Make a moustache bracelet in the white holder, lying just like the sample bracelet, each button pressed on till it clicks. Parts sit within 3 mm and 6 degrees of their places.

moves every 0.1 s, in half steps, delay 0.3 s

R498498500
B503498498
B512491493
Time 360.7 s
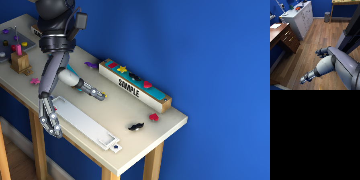C540 R483639396566565463429539442081t513490603i518589604m503590605r489590602e427548404

B524482487
B535474482
B543468478
B547465475
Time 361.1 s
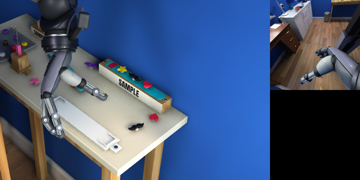C540 R487638395566565462428540443081t513490603i518589604m503590605r489590602e433548405

B548464474
B546466475
B540470478
B531477483
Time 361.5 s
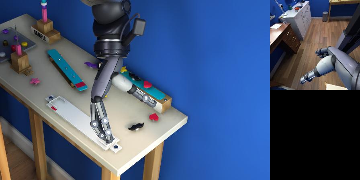C540 R511639393562566457424539448081t513490603i518589604m503590605r489590602e456548406

B520485489
B509493495
hold
hold
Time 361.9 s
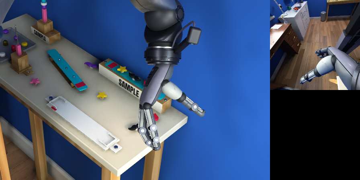C540 R528639390560566454421539452081t513490603i518589604m503590605r489590602e473548406

hold
hold
hold
hold
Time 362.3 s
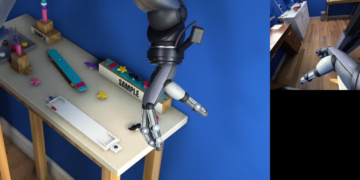C540 R527639389560565454421539453081t513490603i518589604m503590605r489590602e474548406

hold
hold
Ri499500500m500494500r500499500
Ri497500500m500472495r500483501
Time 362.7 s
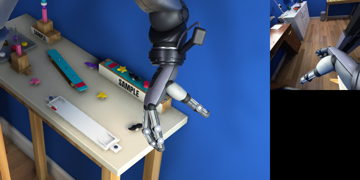C540 R528639389560565454421539453081t513490603i518589604m503590605r489590602e474548406

Ri496500500m501453477r501456489
Ri496500500m502456463r502447464
Rm502475466r502463455
Rm501492480r501486465
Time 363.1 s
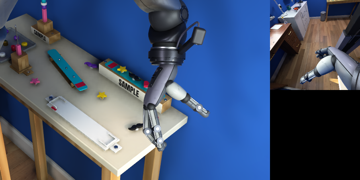C540 R528639389560565454421539453073t513490603i515589604m503562600r490571602e474548406

Rm500498493
Rm500499495r500500495
R496500502500502500500t500504501i500496501
R492504517500512502500t500509500i500490497
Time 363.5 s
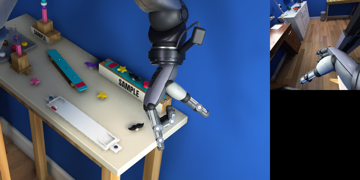C540 R528639389560565454421539453060t513489603i513588604m505537566r491534558e474548406

R483512536500524504500t500511496i500488492
R472522561503542506500t500513489i500490489
R462530584503558508500t500512487i500491488
R452538603505572510500t500511490i500492493
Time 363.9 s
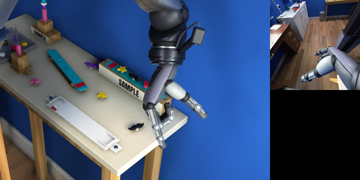C540 R527640391557566451418538457046t513498604i513576603m505536562r491534556e475549407

R447542614507580511500t500506499i501494498m500500499r500500499
R443546620509586511500t500499500i500500499m500501500
R441546620511588511500t500505498i500497499m501500500
R441546620513588511500t500502497i500499499m500500501
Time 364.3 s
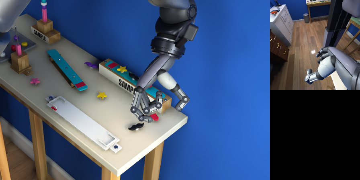C540 R519646406532569436407535491027t513511592i513566592m505536562r491534556e482557413

R441546618513588509500
R441546616515588507500
R441544616515590505500e516526502
R441544614514590503500e512516499
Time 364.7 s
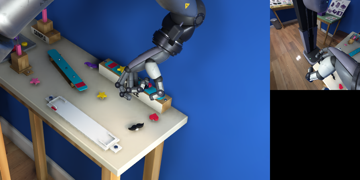C540 R509654426495574433412528539024t513514590i513565591m505537563r491534555e488566417

R439546614514590501500e510510495
R439546614516590498500e507504491
R439546612516590496500
R437546613516590494500
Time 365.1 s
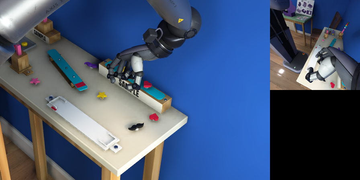C540 R498662445463579450442522578025t513513590i513565591m505537563r491534555e491570418

R435546613516590494500
R434546611513590493500
R434546607513588491500
R438540590507576491500
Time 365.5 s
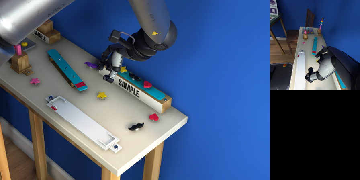C540 R487670465447582481488515598025t513513590i513565591m505537563r491534555e492571416

R447532571503562494500
R461524556501552492500e557670420
R469522557503554490500e532658459
R465528576505564485500
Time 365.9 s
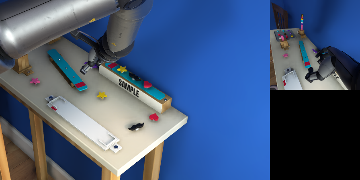C540 R476678483447585509532509594025t513513590i513565591m505537563r491534555e503586406

R451536595507574487500
R445542598509574487500
R448546585509566489500
R460546560507548491500
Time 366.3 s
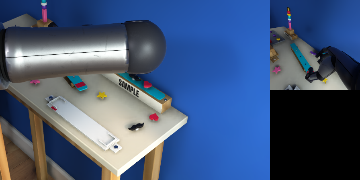C540 R471683495459588525561507579025t513513590i513565591m505537563r491534555e506610405

R473546537503530494500
R484540518502516496500
R493530507
R496518502
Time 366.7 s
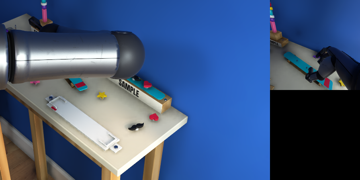C540 R464691507473588539583501556025t513513590i513565591m505537563r491534555e498624420

hold
R498502500
hold
hold
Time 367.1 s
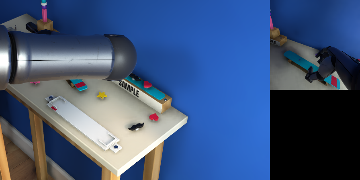C540 R464695508475588540584500554025t513513590i513565591m505537563r491534555e496626422

hold
hold
R498498500
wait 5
R496514498
R494528497500498500500
R494534497
R496528498e492522499
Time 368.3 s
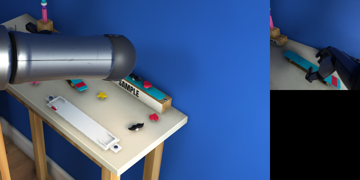C540 R463695508475588540584500554025t513513590i513565591m505537563r491534555e496627423

R496518500
hold
hold
hold
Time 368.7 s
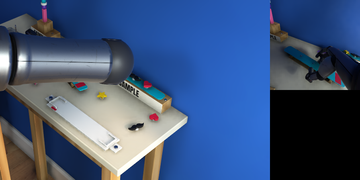C540 R463701507474588539584500554025t513513590i513565591m505537563r491534555e495630422

Rt500503500i500496500
Rt501504500i501495500
hold
Ri501495500
Rt500502500i500495500
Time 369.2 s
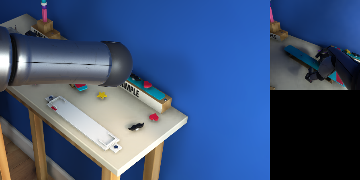C540 R463701507474588539584500554023t513514590i513563591m505537563r491534555e495630422

Rt500502500i500495500
Rt500503500i500495500
Rt501504500i501495500
Rt500501500i500499500
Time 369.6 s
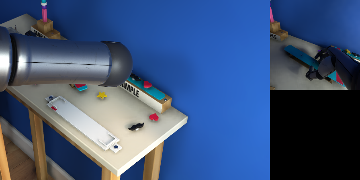C540 R463701507474588539584500554016t514518590i514557591m505537563r491534555e495630422

Rt500502499i500498498m500500499
Rt500504498i501496497m500500497r500500497
hold
R498500500t500504499i501494499m500500497
Rt499502499i500495499m500500497r500500498
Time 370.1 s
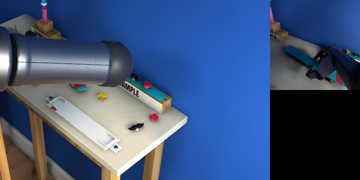C540 R463701507474588539584500554014t514519591i514556592m505537562r491534555e495630422

Rt499501499i500496499r500500498
Rm500500498r500501498
Ri501495499
Rt500502499m500500499
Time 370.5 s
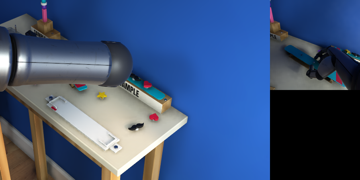C540 R463701507475588540584500554014t514520591i514556592m505537558r491534552e495630422

Rt500503498i501494498m500500498r500501499
hold
Rt500504498m500500498r500501498
Rm500501498
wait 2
R498490500
R498478500
R500458500t499503498
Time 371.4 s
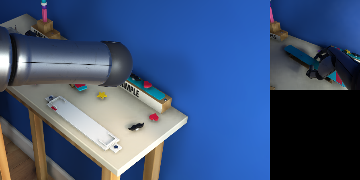C540 R463701507475588540584500554014t514520591i515556592m505538554r491536548e495630422

R500444498500496500500t499501499i500496499m500500501
R503440492500486500500m500499502r500499501
R506446483500472500500i501496498r500499502
R511462473500452500500m500499502e537454444
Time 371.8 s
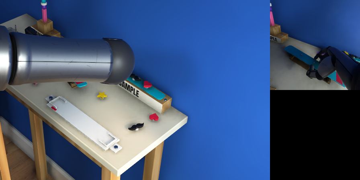C540 R463696507474588539584500555014t514520591i514556592m505538554r491536548e496627422

R516476462502434502500
R520488456502420502500
R519494452500412502500
R519496452500410502500t500502498i500495498
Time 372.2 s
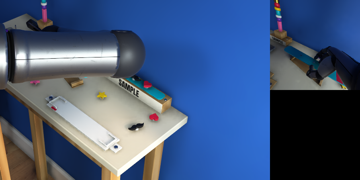C540 R464689503466588532569500572014t514520591i515556592m505536556r491535550e502619415

R520496454502410504500t500503498
R522496454502410504500m500501499r500500499
R523496452500410502500t500504498i501494498m500501498
R523496450498410500500r500501498
